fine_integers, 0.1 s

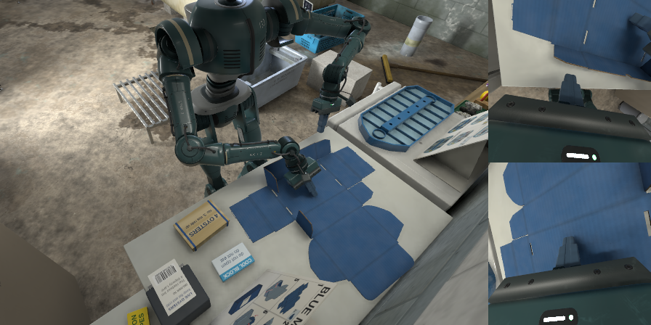R 549 -11 19, 53 27 -80, -8 -93 -37, 0. L 387 175 97, 24 -22 -95, -8 -97 21, 0. Base. Camera 803 -549 802, -49 41 -77, 60 80 4
54907,-1060,1878,-26865,2506,-7583,0,38680,17540,9720,29008,-844,3627,0,0,0,0

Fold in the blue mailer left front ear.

54914,-1059,1383,-26909,2511,-7497,28,39093,17643,8620,29012,-849,3614,0,-6,-1,-1
